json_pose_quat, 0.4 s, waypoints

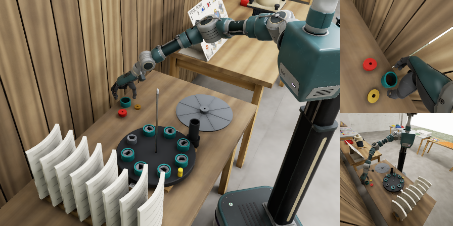R 619 -481 750, 1 1 -100, 98 -20 1, 72, tips 14 3 124, 24 90 125, 7 90 125, -10 40 66, -21 39 59. Base. Camera 754 883 1801, -20 -74 -64, -97 22 4
{"arm": {"position": [0.619, -0.481, 0.750], "rotation": [0.000, 0.774, 0.633, 0.005], "gripper": 0.072, "thumb": [0.014, 0.003, 0.124], "index": [0.024, 0.090, 0.125], "middle": [0.007, 0.090, 0.125], "ring": [-0.010, 0.040, 0.066], "little": [-0.021, 0.039, 0.059]}, "base": [0.000, 0.000, 0.000]}

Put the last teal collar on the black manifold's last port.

{"arm": {"position": [0.620, -0.482, 0.748], "rotation": [0.001, 0.775, 0.631, 0.001], "gripper": 0.071, "thumb": [0.015, 0.003, 0.124], "middle": [0.006, 0.090, 0.125]}}
